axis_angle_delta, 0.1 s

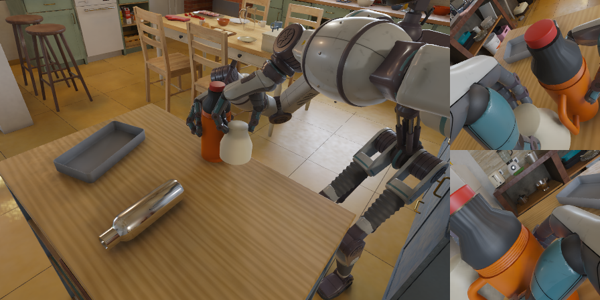R 611 -191 112, 3 92 -40, 100 -4 -1, 87, tips 21 8 154, 29 117 157, 6 113 155. L 595 -75 178, 0 1 -100, -91 41 0, 49, tips 22 -22 153, 34 -91 155, 8 -92 154. Base. Camera 922 501 581, -36 -72 -60, -91 41 5

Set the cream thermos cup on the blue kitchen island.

right position: 0.0 0.0 0.0; rotation: 0.14 -0.95 0.28 0.1; gripper: 7.3; thumb: 0.1 3.6 -0.4; index: 0.0 -1.3 0.2; middle: 0.0 -1.5 -0.1
left position: 0.0 0.0 -4.7; rotation: -0.83 0.24 -0.51 0.5; gripper: 3.4; thumb: 0.3 -3.6 -0.9; index: -0.2 1.9 -0.4; middle: 0.0 1.7 -0.5
base: 0.0 0.0 0.0
